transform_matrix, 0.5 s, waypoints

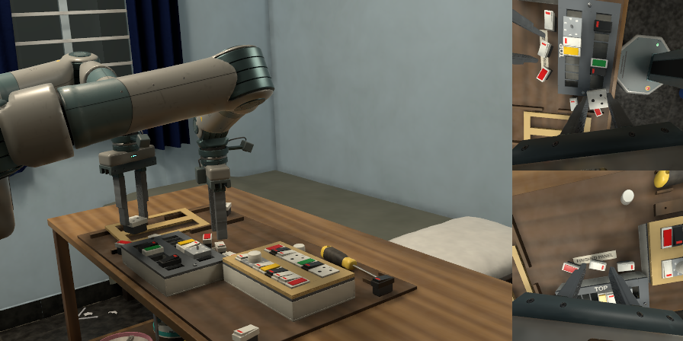R 598 -1 76, 0 0 -100, -33 -94 0, 55. L 431 110 122, -1 0 -100, -97 -24 0, 44. Base. Camera -80 -1215 544, 53 81 -23, 83 -56 -6
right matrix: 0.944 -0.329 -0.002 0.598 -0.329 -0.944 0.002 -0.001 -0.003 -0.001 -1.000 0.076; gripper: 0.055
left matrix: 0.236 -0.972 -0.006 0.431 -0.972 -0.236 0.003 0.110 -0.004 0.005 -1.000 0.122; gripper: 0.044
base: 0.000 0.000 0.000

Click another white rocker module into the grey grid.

right matrix: 0.930 -0.369 0.002 0.599 -0.369 -0.930 0.002 -0.001 0.001 -0.003 -1.000 0.074
left matrix: -0.015 -1.000 -0.005 0.434 -1.000 0.015 -0.004 0.080 0.004 0.004 -1.000 0.116; gripper: 0.035
